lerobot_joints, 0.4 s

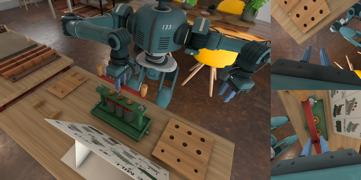R joints 101 19 -84 92 -80 99 -6, 443 -32 1035, 1 -1 -100, 99 -16 1, 26. L joints 94 90 -73 124 102 -107 -23, 313 387 1030, 1 0 -100, -85 -52 -1, 30. Torso joints 362. Base. Camera 846 181 1475, -66 -24 -72, -38 92 5
{"right_j1.pos": 100.9, "right_j2.pos": 19.0, "right_j3.pos": -84.5, "right_j4.pos": 92.3, "right_j5.pos": -79.8, "right_j6.pos": 98.8, "right_j7.pos": -6.3, "right_grip.pos": 24, "left_j1.pos": 94.4, "left_j2.pos": 90.2, "left_j3.pos": -73.1, "left_j4.pos": 124.2, "left_j5.pos": 102.0, "left_j6.pos": -106.9, "left_j7.pos": -22.7, "left_grip.pos": 27, "t1.pos": 361.6, "forward.pos": 0.0, "left.pos": 0.0, "turn_left.pos": 0.0}

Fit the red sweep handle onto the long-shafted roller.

{"right_j1.pos": 100.5, "right_j2.pos": 18.4, "right_j3.pos": -84.6, "right_j4.pos": 90.0, "right_j5.pos": -80.2, "right_j6.pos": 98.5, "right_j7.pos": -7.5, "right_grip.pos": 1, "left_j1.pos": 94.4, "left_j2.pos": 90.2, "left_j3.pos": -73.1, "left_j4.pos": 124.3, "left_j5.pos": 102.0, "left_j6.pos": -106.9, "left_j7.pos": -22.7, "left_grip.pos": 27, "t1.pos": 361.8, "forward.pos": -0.1, "left.pos": -0.2, "turn_left.pos": 0.0}
